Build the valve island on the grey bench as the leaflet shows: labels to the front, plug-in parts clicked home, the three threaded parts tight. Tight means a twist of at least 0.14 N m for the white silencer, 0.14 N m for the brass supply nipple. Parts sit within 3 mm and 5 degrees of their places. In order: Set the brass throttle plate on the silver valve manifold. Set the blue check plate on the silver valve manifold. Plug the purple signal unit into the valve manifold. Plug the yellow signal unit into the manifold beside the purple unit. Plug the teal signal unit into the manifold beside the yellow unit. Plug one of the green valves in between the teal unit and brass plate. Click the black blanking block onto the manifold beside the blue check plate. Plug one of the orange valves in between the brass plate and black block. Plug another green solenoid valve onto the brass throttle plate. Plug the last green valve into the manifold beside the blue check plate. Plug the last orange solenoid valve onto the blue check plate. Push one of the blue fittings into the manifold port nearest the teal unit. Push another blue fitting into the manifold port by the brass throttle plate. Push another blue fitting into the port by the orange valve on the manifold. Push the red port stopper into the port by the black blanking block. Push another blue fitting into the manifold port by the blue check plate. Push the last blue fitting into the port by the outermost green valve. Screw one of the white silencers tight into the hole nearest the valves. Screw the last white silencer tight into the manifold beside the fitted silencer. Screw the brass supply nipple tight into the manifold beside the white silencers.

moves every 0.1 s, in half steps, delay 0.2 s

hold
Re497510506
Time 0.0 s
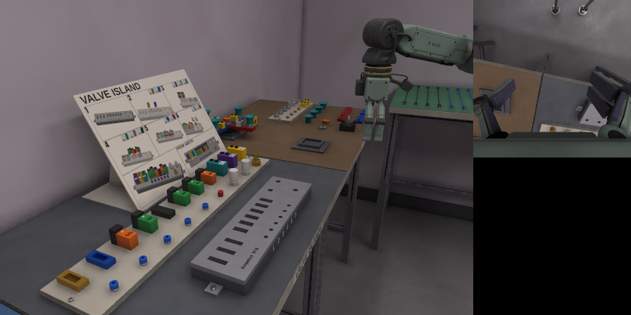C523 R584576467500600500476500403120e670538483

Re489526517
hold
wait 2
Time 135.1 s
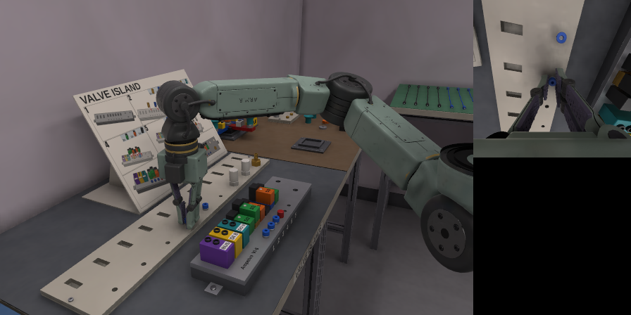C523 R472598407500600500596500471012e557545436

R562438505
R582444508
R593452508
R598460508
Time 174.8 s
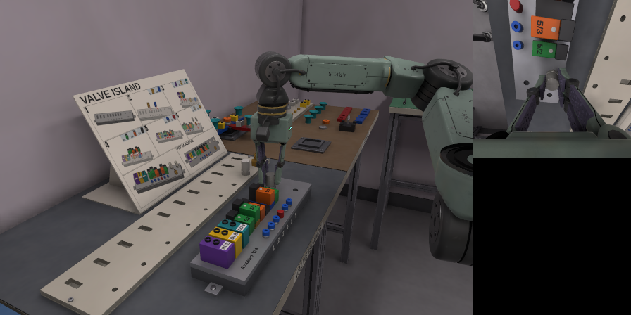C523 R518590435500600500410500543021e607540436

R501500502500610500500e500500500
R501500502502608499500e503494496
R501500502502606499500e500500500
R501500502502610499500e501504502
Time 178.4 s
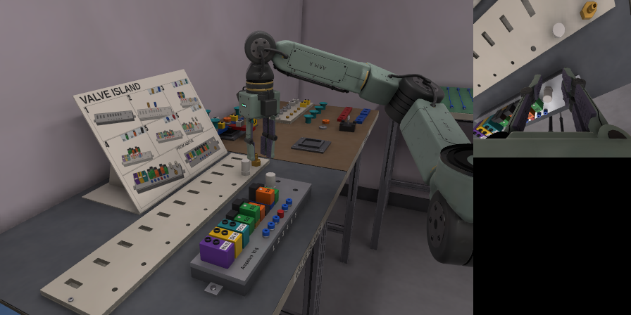C523 R510581454500600499573501568036e594550442

R476512556503392501500e473482497
R481514545501392502500e478492498
R485520535501390502500e484498500
R491518521503412501500
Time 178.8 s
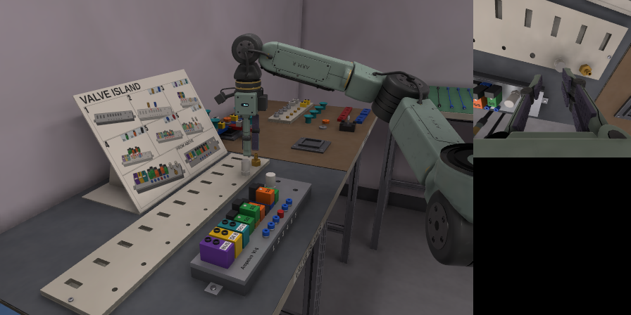C523 R504584466501600499501501600036e587547442

R497516506503440501500
R499510503501468502500
R501504502500488500500
hold
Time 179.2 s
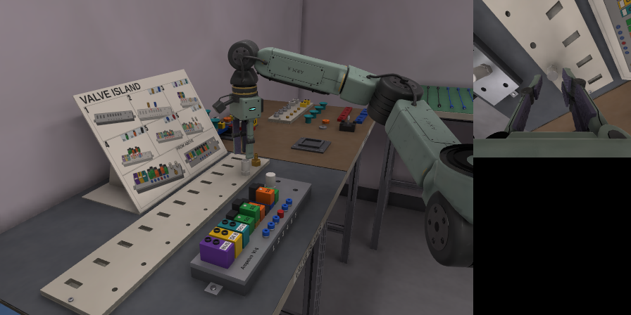C523 R503587469500600500453500588036e586549442

hold
R500516500
R499534498
R500538500
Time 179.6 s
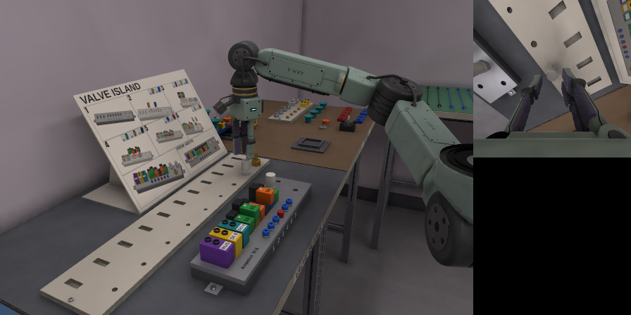C523 R503588469500600500452500588036e586550442

R500532500500500500496
R500522500
R500512500
R500504500
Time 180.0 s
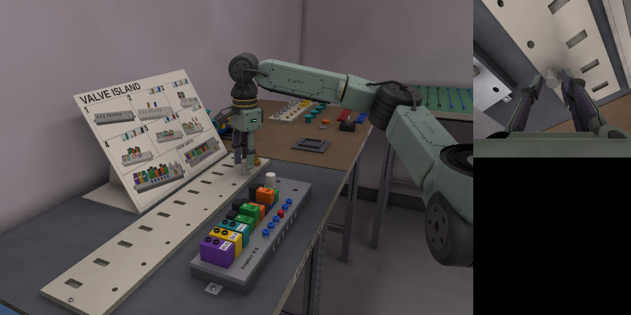C523 R503595469501600500452500588032e588553443

hold
R500500500500500500480
hold
hold
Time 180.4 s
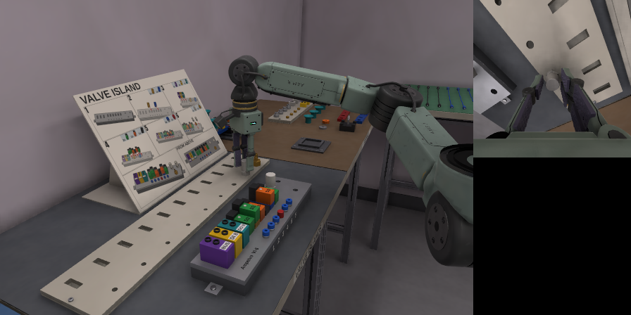C523 R503596469500600500452500588031e588553443

hold
hold
hold
hold
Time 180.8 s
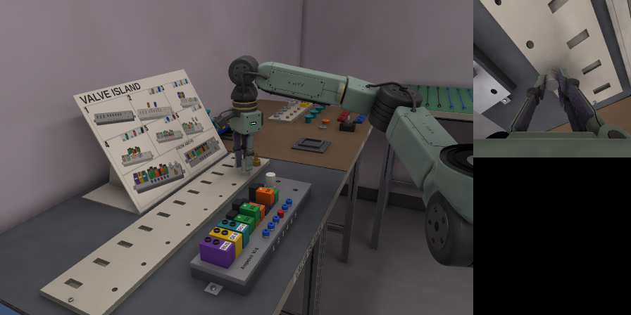C523 R503596469501600500452500588021e588553443

hold
R500482500
R501466497500494500500
R508460489500462500500
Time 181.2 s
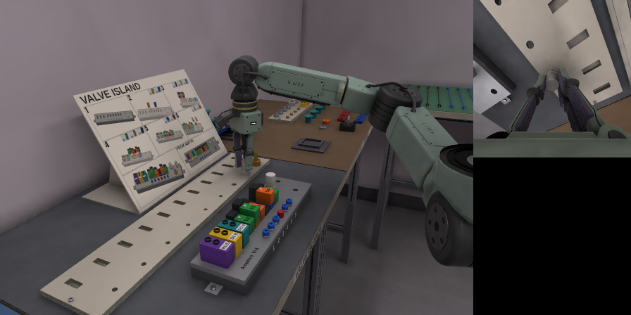C523 R503594469500600500452500588021e588553443

R519464480500424500500e522468490
R534470466500406500500e540472489
R545474450500398500500e551492493
R550482445499398498500e558488489
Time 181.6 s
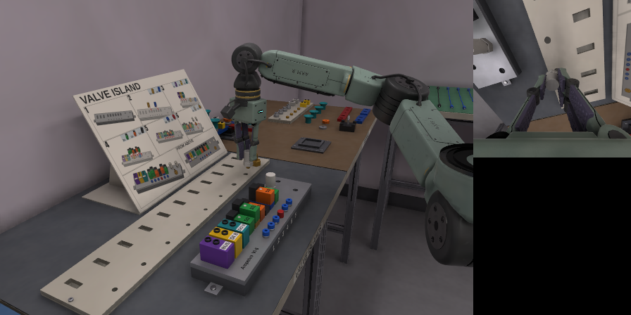C523 R506587466500600501422500563021e589549442

R552490444497396499500e557490487
R547496449497396499500e550504491
R540504457499396498500e543502490
R532510467499394498500e531508494
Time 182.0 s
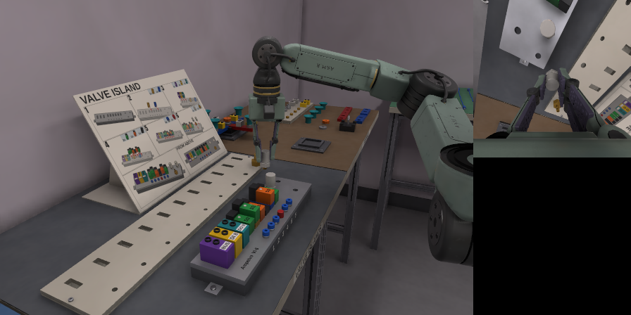C523 R518584453499600501402499481021e605547439

R520514475499402498500e524502494
R511516487499422498500e515496494
R506514494499450498500
R502508499498476501500
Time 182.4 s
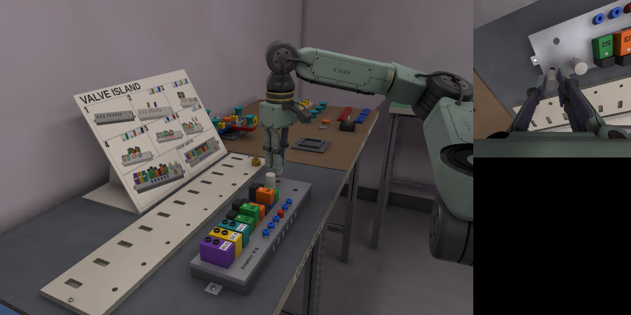C523 R523587447500600501439500421021e611546437

R500504500500492500500
hold
hold
R498504501
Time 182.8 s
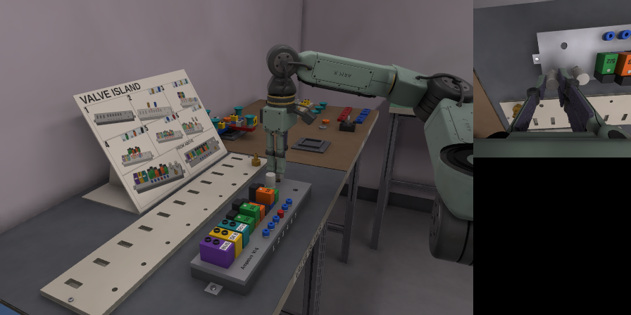C523 R523588447500600500448500415021e611548438

R498508501
R500508500
R500508500
R500508500
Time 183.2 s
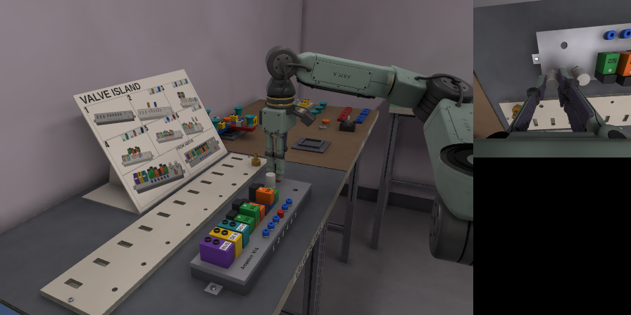C523 R523589447500600500447500415021e611548438

R500508500
R500504500
hold
hold
R500504500500546500500
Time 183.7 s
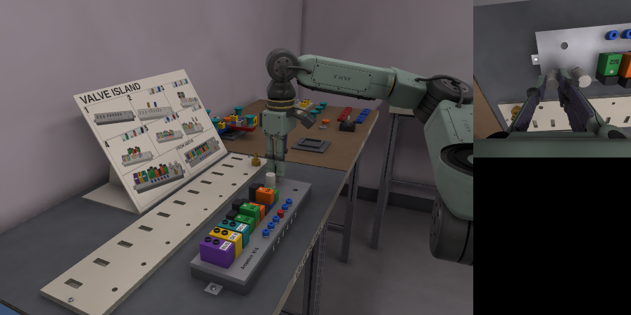C523 R523590447500600500447500415021e611549438

R500504500500592500500
R500504500500608500500
R500504500500608500500e505462484
R500504500500608500500
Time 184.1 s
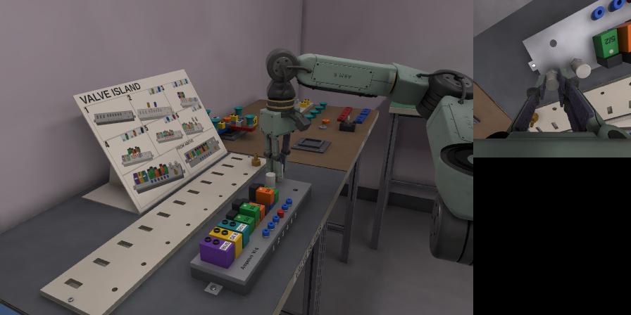C523 R523590447500600500411500454021e612544436

R500504500500610500500e502490495
R498504501500608500500e504502500
R498504501501610502500e501506502
R498504501501610502500e502500499
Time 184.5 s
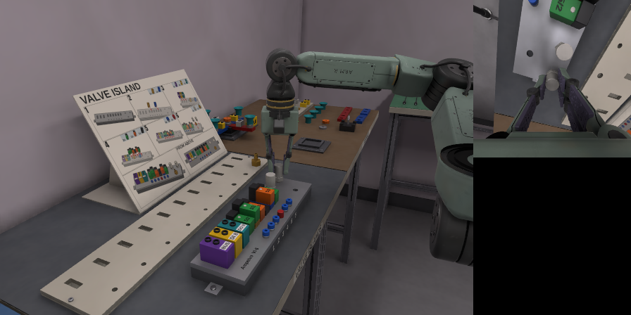C523 R523590447500600500403500524021e612540435

R498504501500610500500e501504502
R498504501501610502500
R498504501501608502500e500500500
R498504501500612500500e500500500
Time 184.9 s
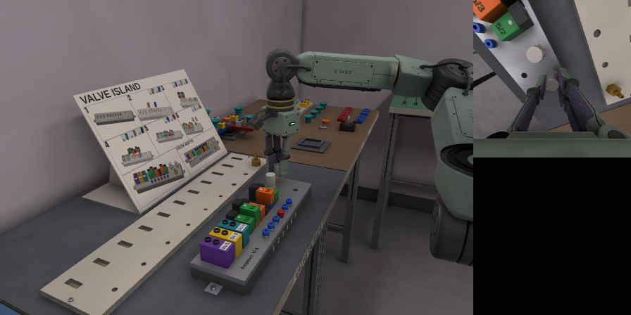C523 R523590447500600500460501592021e612539434

R498504501501610502500e501506502
R498504501503610501500e502498499
R499504503500610500500e499506503
R499504503500612500500e502498499
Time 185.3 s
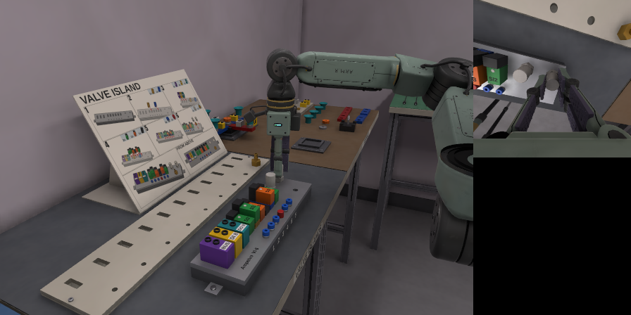C523 R523590447500600499531501595021e612540434

R499504503502612499500e499504503
R499504503502608499500e500498500
R499502503500608500500e501506502
R499502503502610499500e501496497
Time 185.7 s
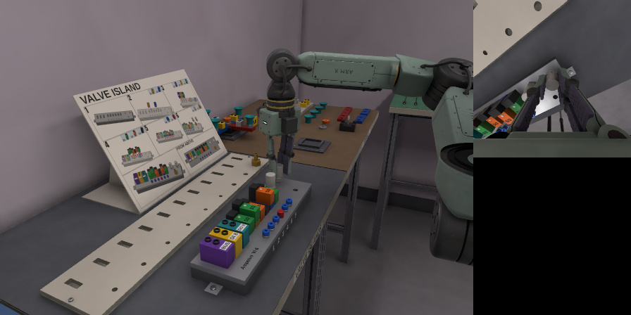C523 R523590447500600499595500532021e612539434

R501502502502610499500e498502501
R501502502500610500500e500500500
R501502502500610500500e499504503
R501502502500610500500e499496498
